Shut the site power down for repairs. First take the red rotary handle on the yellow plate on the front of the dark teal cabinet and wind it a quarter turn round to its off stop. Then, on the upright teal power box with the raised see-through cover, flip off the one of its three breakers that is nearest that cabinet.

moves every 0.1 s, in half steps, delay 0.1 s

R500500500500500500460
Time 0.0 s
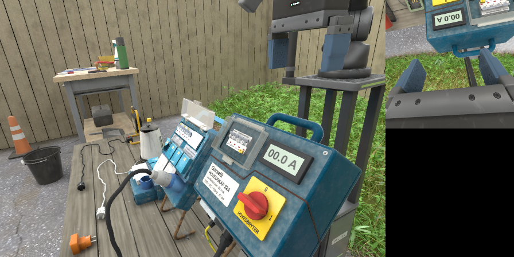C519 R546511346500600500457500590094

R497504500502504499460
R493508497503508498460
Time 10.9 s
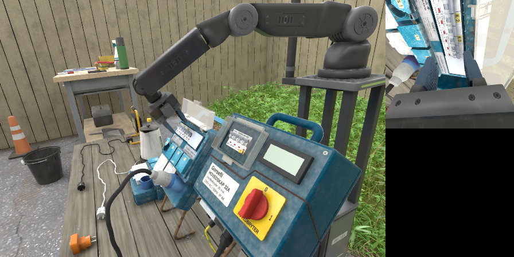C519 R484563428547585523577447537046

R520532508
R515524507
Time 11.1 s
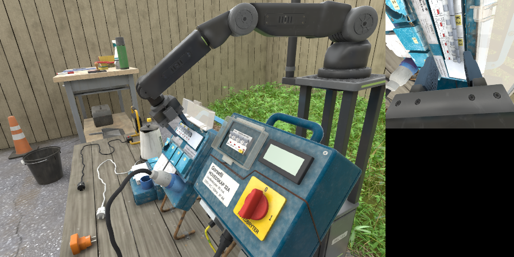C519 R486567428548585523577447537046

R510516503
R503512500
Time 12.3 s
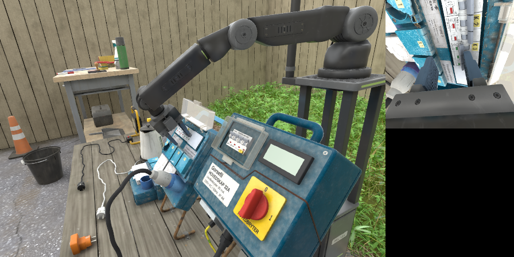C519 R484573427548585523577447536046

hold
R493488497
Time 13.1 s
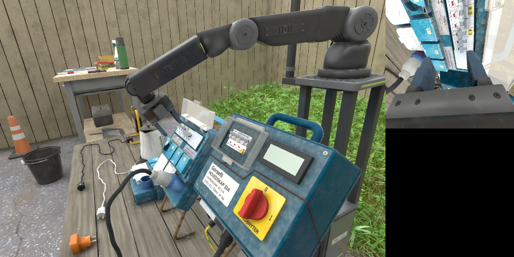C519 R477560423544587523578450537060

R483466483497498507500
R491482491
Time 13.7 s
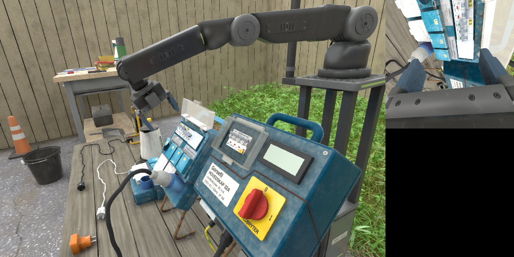C519 R473551419539589523581455538094

hold
R500500500
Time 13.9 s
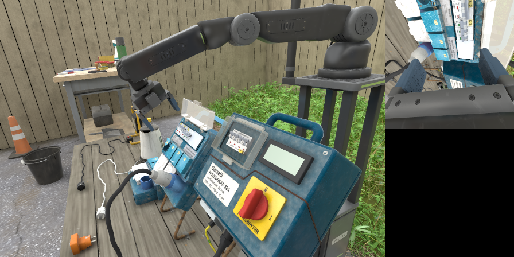C519 R473552420539589523581455538094

hold
hold
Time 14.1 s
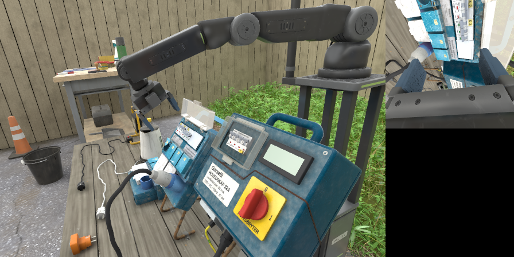C519 R473551420539589523581455538094

hold
hold
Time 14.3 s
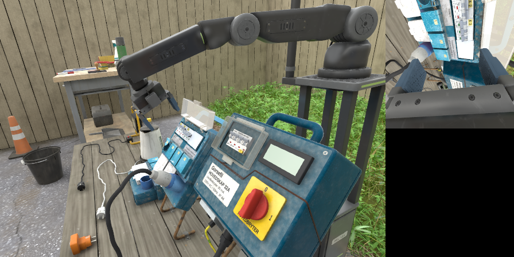C519 R473551420539589523581455538094

hold
hold
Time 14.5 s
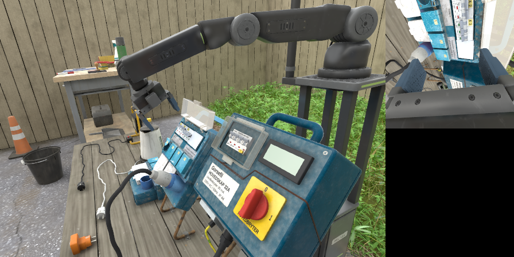C519 R473552420539589523581455538094

hold
hold
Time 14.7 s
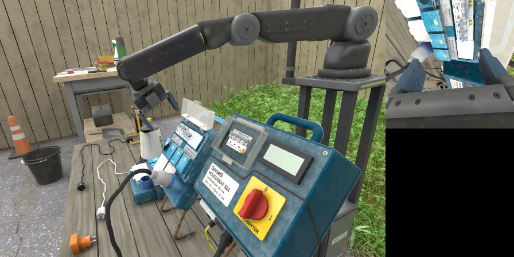C519 R473552420539589523581455538094

done
